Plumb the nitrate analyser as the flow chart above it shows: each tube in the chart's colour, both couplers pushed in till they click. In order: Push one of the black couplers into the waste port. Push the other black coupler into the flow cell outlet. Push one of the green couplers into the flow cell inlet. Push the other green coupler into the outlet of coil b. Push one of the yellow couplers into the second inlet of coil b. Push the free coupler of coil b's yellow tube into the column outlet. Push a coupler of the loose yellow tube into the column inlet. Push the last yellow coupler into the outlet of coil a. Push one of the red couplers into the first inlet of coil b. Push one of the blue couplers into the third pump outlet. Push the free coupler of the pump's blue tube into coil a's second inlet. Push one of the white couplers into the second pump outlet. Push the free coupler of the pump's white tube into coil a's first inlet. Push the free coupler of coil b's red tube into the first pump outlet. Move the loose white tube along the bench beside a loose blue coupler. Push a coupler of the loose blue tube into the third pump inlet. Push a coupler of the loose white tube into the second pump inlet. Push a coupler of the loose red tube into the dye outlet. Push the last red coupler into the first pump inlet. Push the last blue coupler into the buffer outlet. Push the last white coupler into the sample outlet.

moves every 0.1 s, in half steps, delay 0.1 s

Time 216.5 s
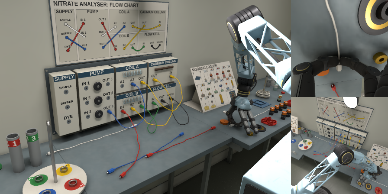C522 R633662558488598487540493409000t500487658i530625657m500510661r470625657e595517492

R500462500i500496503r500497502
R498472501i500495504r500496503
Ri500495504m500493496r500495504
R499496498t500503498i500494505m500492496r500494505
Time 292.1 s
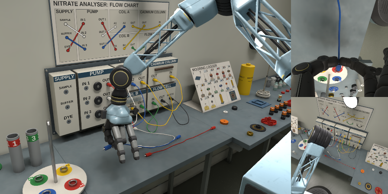C522 R468628451489598486560495420000t500486658i530615664m500509660r470615664e568489465

R479386483500502500500i500501500r500501499
R477386484499508498500i500501499r500501499
R474388481501514497500i500501499
R469390481501520497500
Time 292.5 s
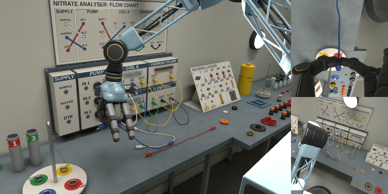C522 R464605448489598487556495417000t500486658i530616664m500509660r470616664e572478457

R467392476504526498500r500501499
R463392477504530498500
R463392473504530498500
R461392474504532498500
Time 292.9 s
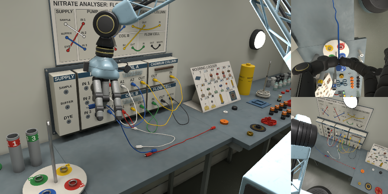C522 R457582443488599492538497408000t500486658i530617663m500509660r470617663e572468445

R465394472504534498500
R468392469504536498500
R487414466504538500500
R513446470504538500500
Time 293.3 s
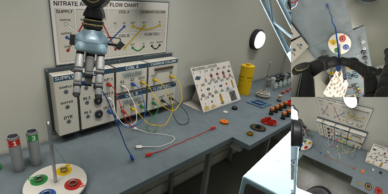C522 R451561437487599498513499401000t500486658i530617663m500509660r470617663e571461432

R528500494503538503500
R526552532503540503500
R520588561503540503500
R513596571503538503500
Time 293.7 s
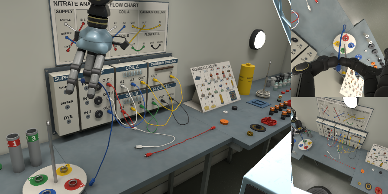C522 R455569441486599504484502401000t500486658i530617663m500509660r470617663e573458427

R510592570504538505500e477522526
R507590572504538505500
R503592573504538505500
R501590574505536506500
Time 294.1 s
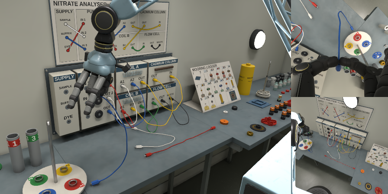C522 R457587456485598510458503409000t500486658i530617663m500509660r470617663e567463432

R497588574503536507500
R494586578503534507500
R489586580503532507500
R483584578504530509500
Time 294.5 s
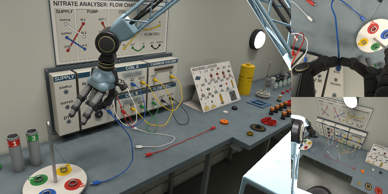C522 R455605471484597516437502423000t500486658i530617663m500509660r470617663e558471438

R478582581506528508500
R473578581505524506500
R468576583503518505500
R466574584503512505500
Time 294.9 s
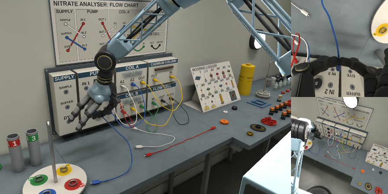C522 R450622488484597520424501435000t500486658i530617663m500509660r470617663e548483444

R463570581502508504500
R458564577
R463550563
R474536545
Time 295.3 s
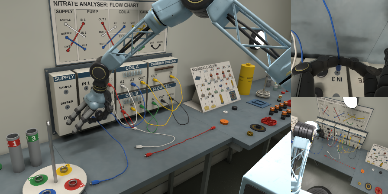C522 R442635503484596521422500438000t500486658i530617663m500509660r470617663e540499453

R485518525
hold
hold
Rr500499501
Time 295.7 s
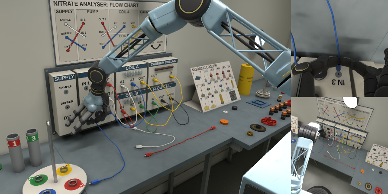C522 R440637506483596521422500438000t500486658i530617663m500509660r470617663e539503455

Ri500499501
Ri500498501r500498502
R499498503
R494494507500498500500
R491492513499498498500
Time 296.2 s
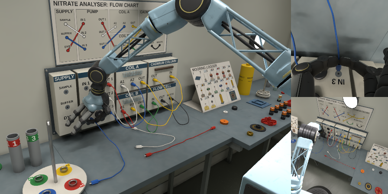C522 R440637506483596522422500438000t500486658i530615664m500509660r470616664e539503455

R489496514
R489504510
R491508509
R493508508
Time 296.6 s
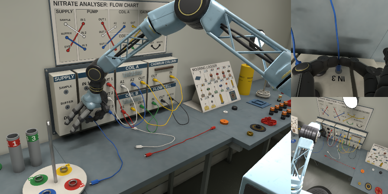C522 R438637509483596521422500437000t500486658i530615664m500509660r470615665e538506457

R495504509
R494502507
R496500506
R496500506i500500501
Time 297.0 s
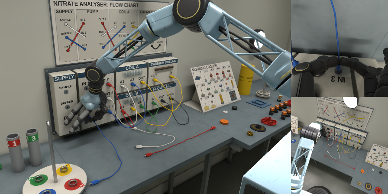C522 R437638510483596521422500437000t500486658i530615664m500509660r470615665e537508457

R495494504504496505500
R493490503507492506500
R492490506t500504498m500494497
R490492511m500493496
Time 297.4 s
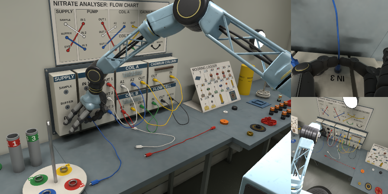C522 R436637510481595523424501435000t500486658i530615665m500509660r470615665e537506456

R487494515501500502500t500505497i500501499m500492496
R485492516t500506497m500491495r500499500
R482492519i500500499
R481494520t500507496i500498501m500490494r500499501
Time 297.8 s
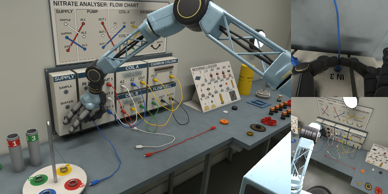C522 R435636512481595523424500435000t500485658i530616664m500508660r470614665e537508457

R482492519
R480492523t500508496m500488494r500499501
hold
R481492520t500509495i500498501m500487492r500498501
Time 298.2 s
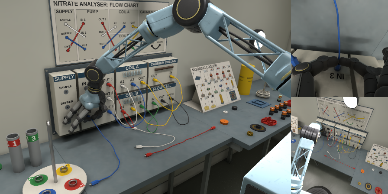C522 R435637512481596523424500435000t500485658i530614665m500508660r470613666e537508457

R490494511
R499494503t500510495i500498502m500486492r500498501
R498494501t500510494m500485491
R499496503
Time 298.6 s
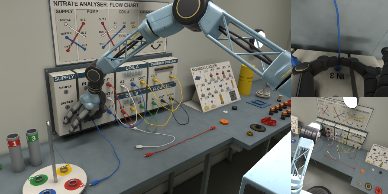C522 R435637512480595523424500435000t500486658i530612667m500508660r470611667e537507457

Rt500511493i500498501m500483489r500499501
hold
R500500500500500500500t500512492i500498501m500482488r500498501
hold
Rt500513492i500498501m500480487r500498501
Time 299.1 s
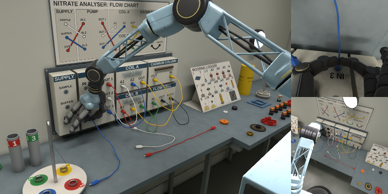C522 R435637511480595523424500435000t500486658i530609669m500508660r470609669e537507457

hold
Rt500514492i500498501r500499501
Rt500510494i500503498m500486490r500503499
Rt500501497i500510493m500498496r500510493
Rt500494500i500513491m500509500r500515489
Rt500493500i500511492m500511500r500513490
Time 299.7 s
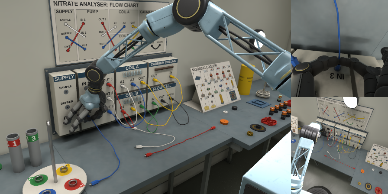C522 R435637512480595523424500435001t500485658i530616664m500510659r470617663e537507457

Rt500493500i500508494m500511501
Rt500496500i500505496m500505501
Rt500499500m500501500
hold
Rm500499500
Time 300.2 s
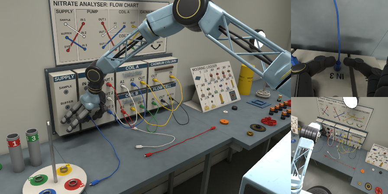C522 R435637511480595523424500435017t500479658i530624657m500519660r470625657e537507457

R502498499
R505486496
R508472490500498500500
R520452476
R534442460
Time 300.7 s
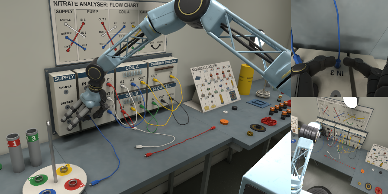C522 R437632509480595523425500434016t500479658i530624657m500519660r470625657e540502455

R552440445
R567448436
R581460436
R589470441499498498500
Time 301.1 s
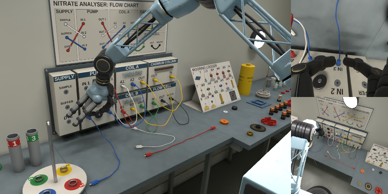C522 R450621497479595524425500434016t500479658i530624657m500519660r470625657e549484447

R597480448497490497500
R601486456495478494500
R602494464493470490500
R600502469491464491500
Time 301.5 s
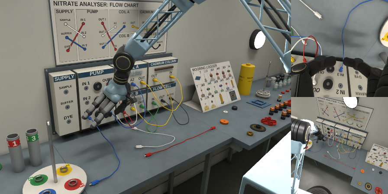C522 R470618488480596519434501425016t500479658i530624657m500519660r470625657e563472444

R596516480491462491500
R592528495490462492500
R580546511490462493500
R570560527491462495500
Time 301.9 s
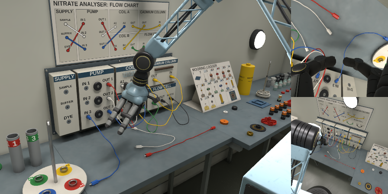C522 R489623486481598509457500410016t500479658i530624657m500519660r470625657e578472453

R560574538491462495500
R551584544492466497500
R541586545493474499500
R533580538496484500500
